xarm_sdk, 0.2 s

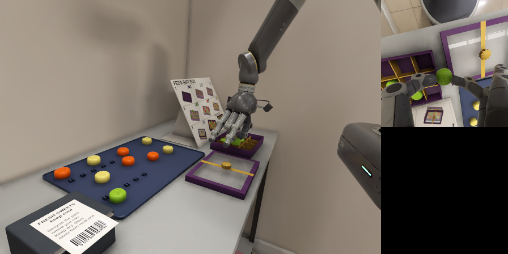R 411 -298 895, 5 12 -99, 38 92 13, 30, tips 0 -28 158, 30 116 164, 0 25 160, -30 112 167. Base. Camera 328 464 1156, 32 -90 -29, -94 -35 6
arm.set_servo_cartesian([411.2, -297.6, 894.8, 172.5, 0.3, 157.4])
arm.set_gripper_position(167)
arm.move_thumb(0.0, -28.4, 157.7)
arm.move_index(30.3, 116.0, 164.5)
arm.move_middle(0.0, 24.8, 160.0)
arm.move_ring(-30.3, 112.0, 167.0)
base.move(0.0, 0.0, 0.0)

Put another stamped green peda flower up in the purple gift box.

arm.set_servo_cartesian([381.4, -330.9, 891.7, 171.5, 0.1, 155.4])
arm.set_gripper_position(86)
arm.move_thumb(0.0, -25.7, 156.7)
arm.move_index(30.3, 115.5, 165.2)
arm.move_middle(0.0, 21.7, 159.0)
arm.move_ring(-30.3, 110.5, 168.2)
